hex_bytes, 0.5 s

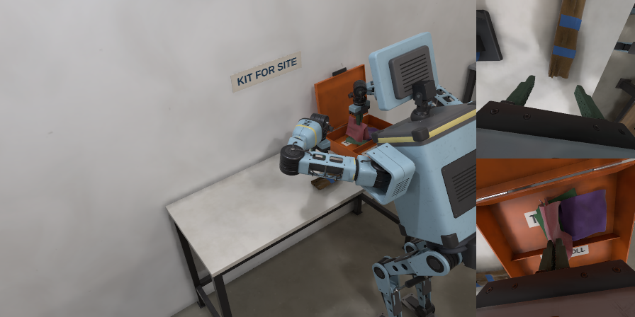R 530 1081 1797, 4 100 3, 84 -5 53, 4. L 253 1066 1473, -1 100 -1, 46 0 -89, 76. Base. Camera 1213, -7 56 82, 99 13 0

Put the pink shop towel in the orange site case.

8015D38EB699804802F1D8008008008008008004E6800800800
